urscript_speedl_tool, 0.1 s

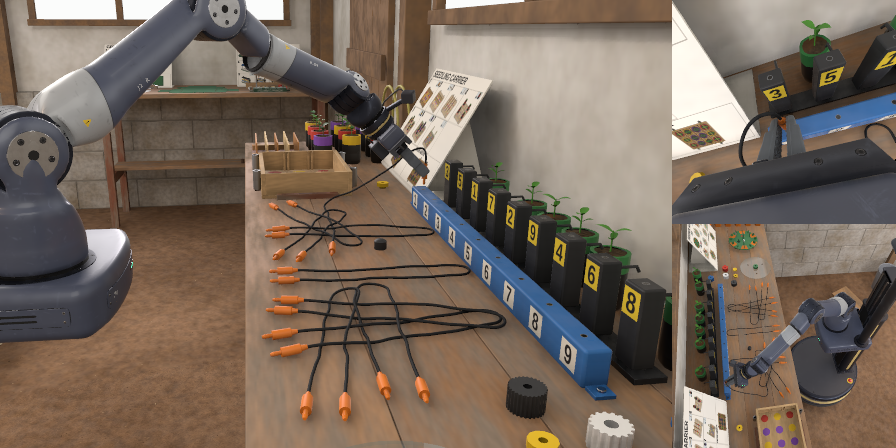R 179 283 1297, 70 71 9, 13 0 -99, 10. Base. Camera 373, 0 30 96, 100 0 0

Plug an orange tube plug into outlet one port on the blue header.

speedl(in_tool([-0.034, -0.012, 0.017, -0.03, 0.25, -0.03]), a=5)
rq_move(254)
set_base([0.000, 0.000, 0.00])
